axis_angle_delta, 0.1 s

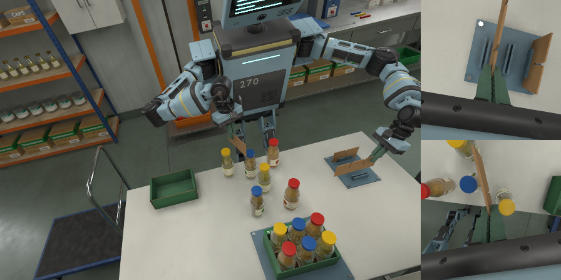R 388 -211 259, 15 8 -98, 36 -93 -2, 2. L 541 326 102, 2 -43 -90, -100 -4 -1, 2. Base. Camera 1053 -324 878, -73 2 -68, 17 97 -15

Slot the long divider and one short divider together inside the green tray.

right position: 0.0 0.0 0.0; gripper: 0.0
left position: -2.0 -4.2 1.8; rotation: 0.00 0.00 1.00 2.0; gripper: 0.0
base: 0.0 0.0 0.0
